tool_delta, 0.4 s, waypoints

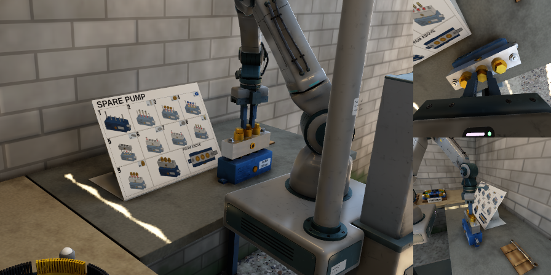R 148 413 1330, 1 100 0, 91 -1 42, 19. Base. Camera 587, 1 33 94, 100 -4 0

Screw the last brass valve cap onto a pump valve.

R500500500500500521492 B500500500
